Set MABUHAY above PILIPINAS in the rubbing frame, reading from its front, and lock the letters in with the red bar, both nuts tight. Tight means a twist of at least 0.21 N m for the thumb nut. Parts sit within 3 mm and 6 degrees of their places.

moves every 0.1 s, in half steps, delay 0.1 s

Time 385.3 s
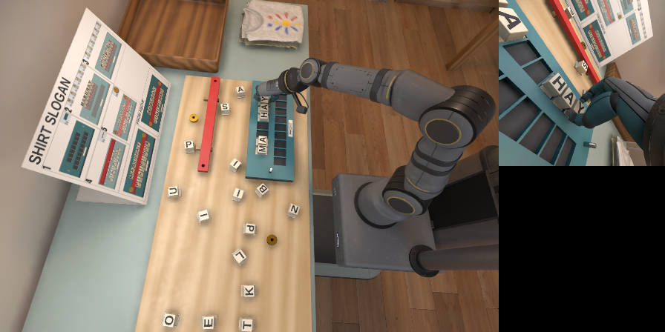C568 R521669375501597526401499511011t513523604i513555605m505537554e595589311

hold
R500502500t500505499i500495499
Rt500502500i500498500
Rt500499500i500501500
Rt500499500
R498498500t500498500i500502500
R498492500t500497500i500502500
R498476500t500493500i500506500m500500501
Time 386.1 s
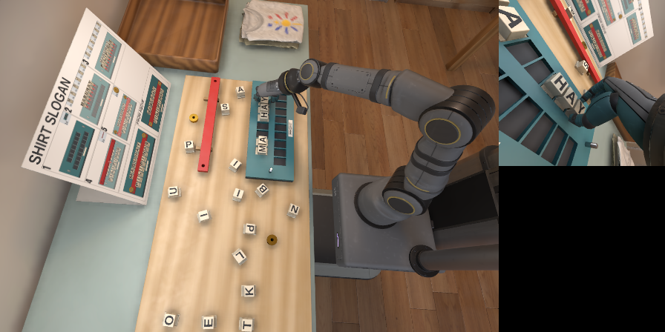C568 R521669375501597526401499511013t512521604i513557605m505537554e594589311

R498462498t500492500i500508500m500500504
R489448487m500500505
R475440475498498500500t501496500m500500505
R457438452494494501500m500500504
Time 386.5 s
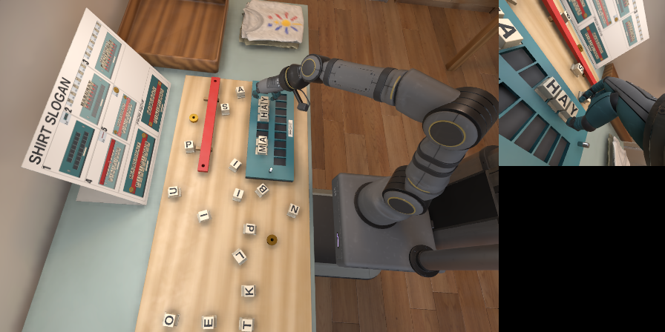C568 R520662374501597526401498511025t512514604i513565605m505537558e596588308

R438446432492492499500m500500503
R418464408490490499500
R404484394490490499500
R395496387488488501500
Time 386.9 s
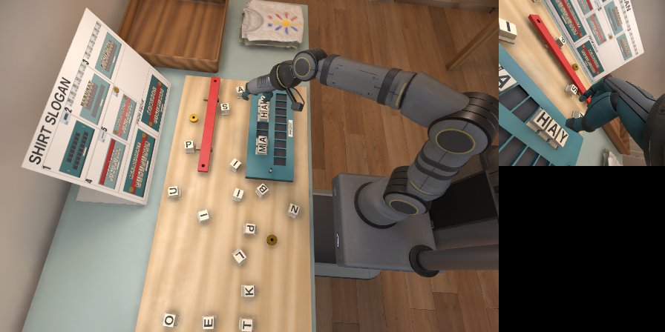C568 R509653360501598521400499506026t513512604i513566605m505537562e595588306

R393500385488488501500
R395506385488488501500
R395514383488488499500
R395520383488486499500
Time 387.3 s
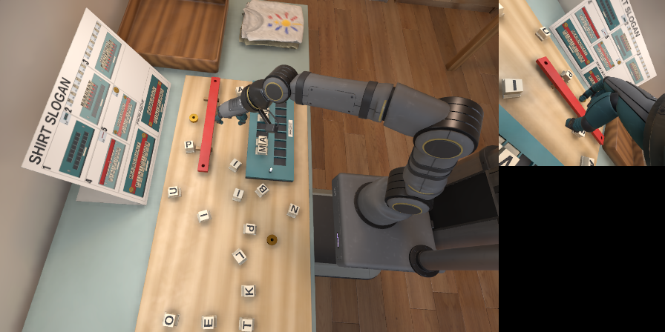C568 R491654339500599514400500499026t513512604i513566605m505537562e585591305

R395526385486486500500
R395530385488488501500
R397530386488488501500
R406530395490488501500
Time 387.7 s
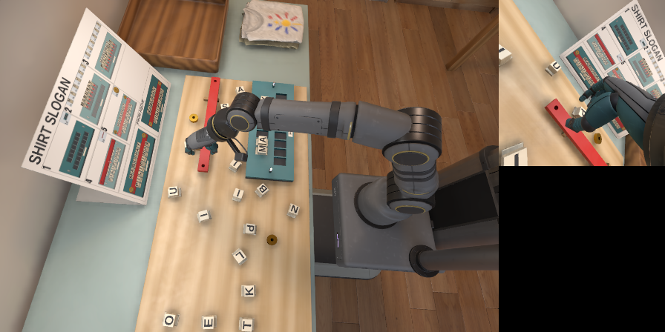C568 R472659317500600506400501491026t513512604i513566605m505537562e571599302

R418530412490490499500
R439532434492492501500
R457530454494496501500
R477518476
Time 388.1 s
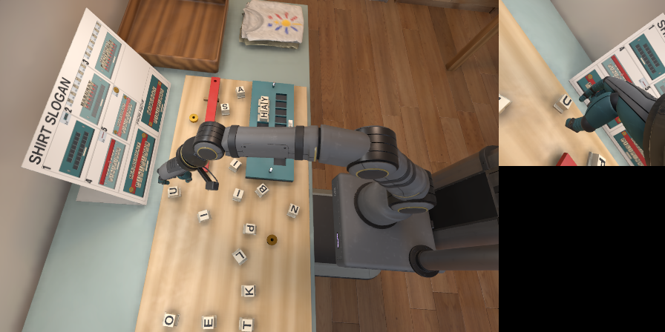C568 R459664301501600501401501485026t513512604i513566605m505537562e561609300

R491508491
hold
R500500502
hold
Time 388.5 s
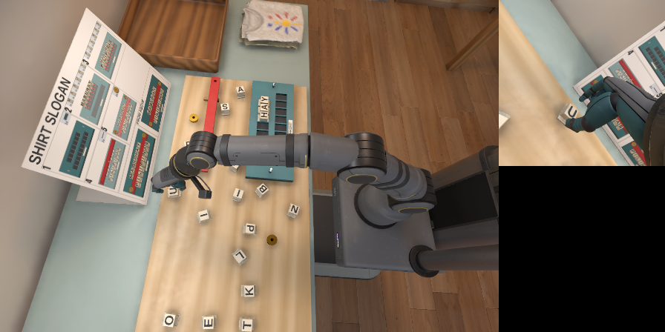C568 R457666299500600500401500485026t513512604i513566605m505537562e560610300

R500502502t500503500i500497500
R500514502t500505500i500495500
R498528502500498500500t500505500i500495500
R498532502t500505500i500495500
R500526502t500504500i500495500
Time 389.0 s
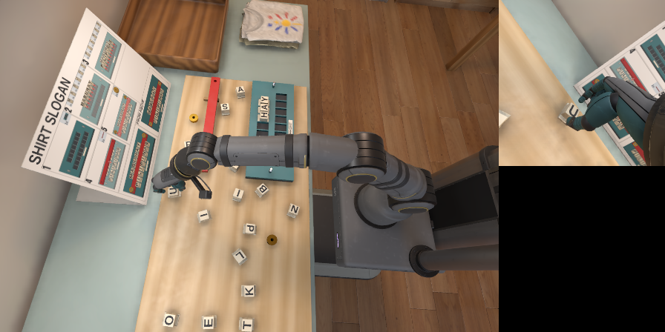C568 R457669299500600500401500484020t513517605i513561605m505537562e559611300

R500514502t500504500i500495500
Rt500504500i500495500
Rt499504500i500495500
Rt499505500i500495500
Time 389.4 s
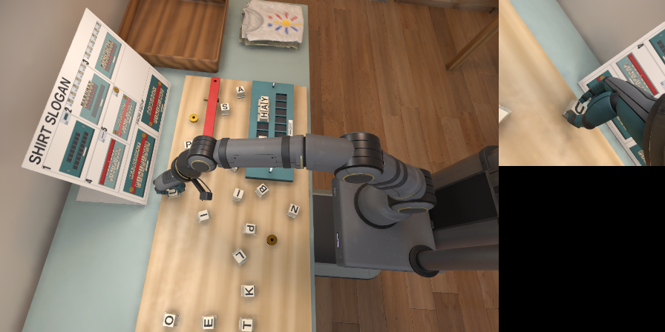C568 R456672299500600500401500484013t513521605i513556605m506537562e559611300

Rt500503499i501497499
R500498500t501506498i501493498m500500498
R500494500t501507498m500500497
R500486500t501508498i501492498
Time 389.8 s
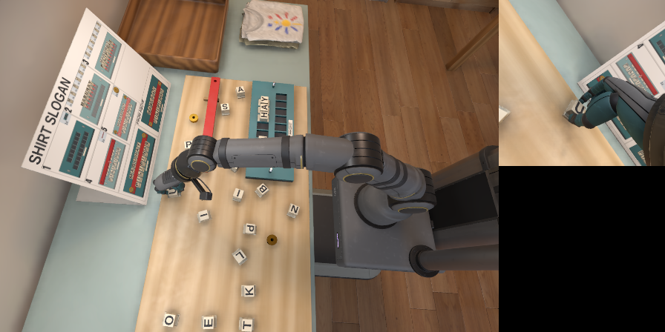C568 R456672299500600500401500484012t513521604i513554605m506537562e559611300

R502468502m500500497
R504452504
R516440516500502500500m500500497
R532436535
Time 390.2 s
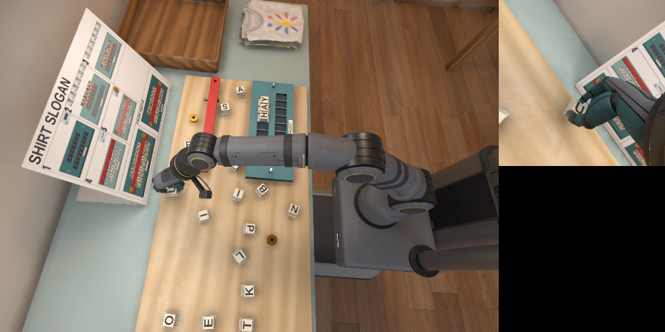C568 R457667299500600500401500484011t513522604i513554605m506537558e559610300

R559434560500506500500
R585436581500508500500t501507499m500500498
R609454599500510500500
R624478609500510498500
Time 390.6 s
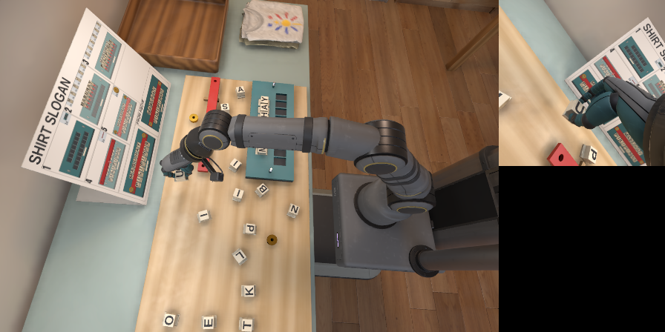C568 R468655311500600500401500488011t513522604i513554605m506537555e572598304

R630494609500512498500
R628500603500512498500
R623500595500512498500
R618502590500512498500
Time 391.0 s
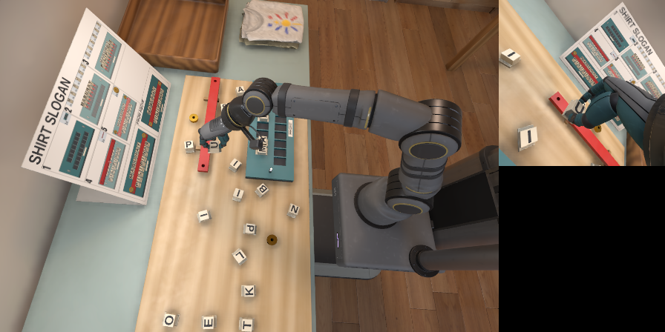C568 R487653328499600500400499494011t513522605i513554605m506537555e585591306

R612512584500512498500
R605522579500512498500
R592530569500510498500
R577530558500510498500
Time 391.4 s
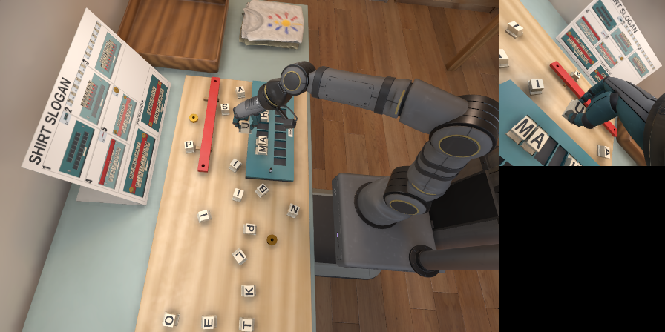C568 R510655345500600500400500502011t513522605i513554605m506537555e598587305

R555530542
R538528532500506498500
R518520518
R507510507
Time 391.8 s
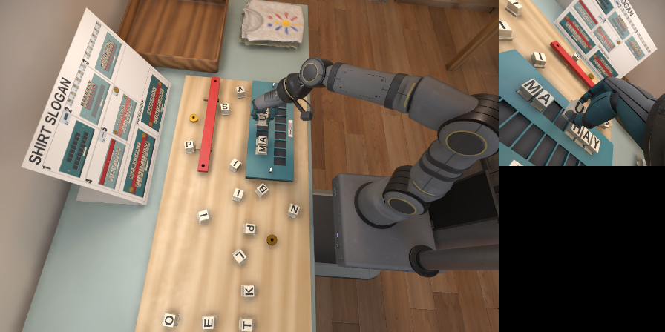C568 R519661353500600500400500507011t513522605i513554605m506537555e600586305

hold
R500500500
hold
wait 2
R498502500
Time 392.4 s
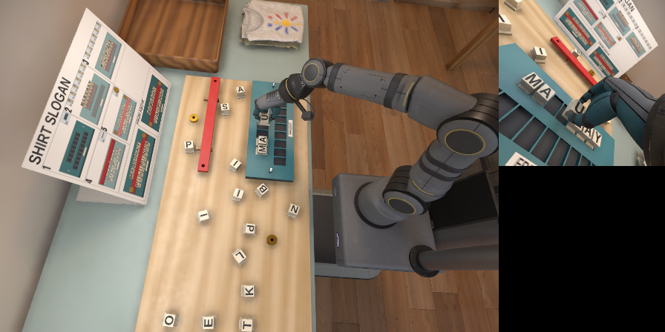C568 R520661354500600500400500507011t513522605i513554605m506537555e600586305

R498506500502500498500
R498510500
R498512500
R500514500
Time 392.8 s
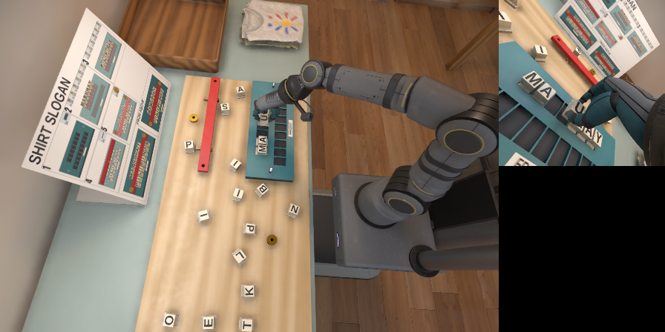C568 R520662354501600501400501507011t513522605i513554605m506537555e599587306

R500514500
R500514500
R498512500
R498514500
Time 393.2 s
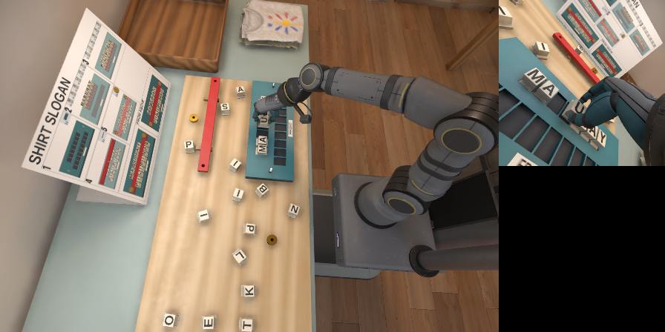C568 R520665353501600501400501507011t513522605i513554605m506537555e599587306

R500514500
R500514500
R500512500
R498512500
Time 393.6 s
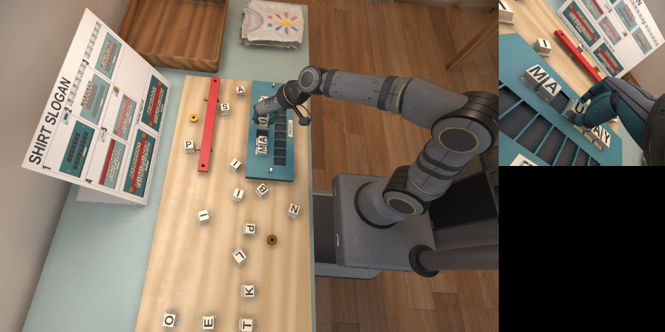C568 R520668353501600501400501507011t513522605i513554605m506537555e598587307

R500510500
hold
hold
hold
